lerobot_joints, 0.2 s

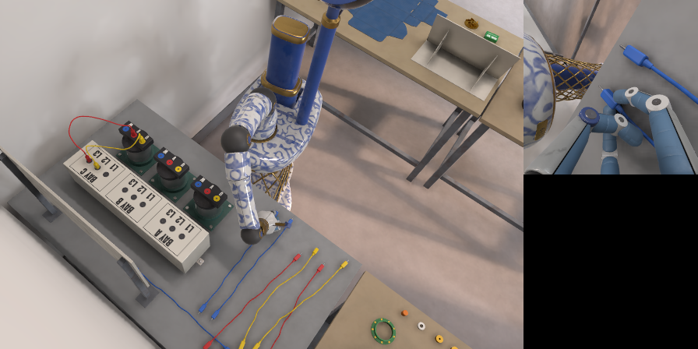R joints -3 58 27 90 2 74 34, 363 216 20, -69 12 -71, 70 -12 -70, 21, tips 0 28 103, 13 5 144, -13 5 144. Torso joints 512. Base. Camera 1003 319 1488, -47 -13 -87, -42 91 8
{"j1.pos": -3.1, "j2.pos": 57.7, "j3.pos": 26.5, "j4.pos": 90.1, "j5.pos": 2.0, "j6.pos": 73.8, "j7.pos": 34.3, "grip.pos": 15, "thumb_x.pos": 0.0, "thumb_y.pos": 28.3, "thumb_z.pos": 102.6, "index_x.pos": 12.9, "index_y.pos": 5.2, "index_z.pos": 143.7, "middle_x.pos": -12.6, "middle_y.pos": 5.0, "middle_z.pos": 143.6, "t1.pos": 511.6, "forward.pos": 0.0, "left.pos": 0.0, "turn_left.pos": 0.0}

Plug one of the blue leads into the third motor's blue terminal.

{"j1.pos": -3.1, "j2.pos": 57.7, "j3.pos": 26.5, "j4.pos": 90.1, "j5.pos": 2.0, "j6.pos": 73.8, "j7.pos": 34.3, "grip.pos": 4, "thumb_x.pos": 0.0, "thumb_y.pos": 27.8, "thumb_z.pos": 100.1, "index_x.pos": 4.7, "index_y.pos": 5.0, "index_z.pos": 140.3, "middle_x.pos": -4.8, "middle_y.pos": 4.2, "middle_z.pos": 140.2, "t1.pos": 511.5, "forward.pos": 0.0, "left.pos": -0.1, "turn_left.pos": 0.0}
